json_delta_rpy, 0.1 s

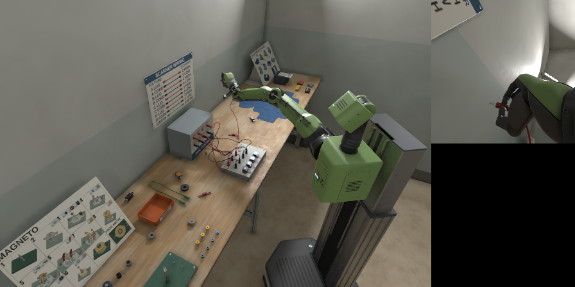R 398 -924 296, 23 -87 -44, 8 -43 90, 1, tips 18 35 106, 19 56 108, 6 45 62, -11 43 55. Base. Camera 645 751 1059, -9 -79 -61, -99 12 -1

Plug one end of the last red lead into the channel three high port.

{"arm": {"position": {"x": -9.1, "y": 3.6, "z": 8.4}, "rotation": {"roll": -2.6, "pitch": -0.2, "yaw": -3.1}, "grip": 0.00}}
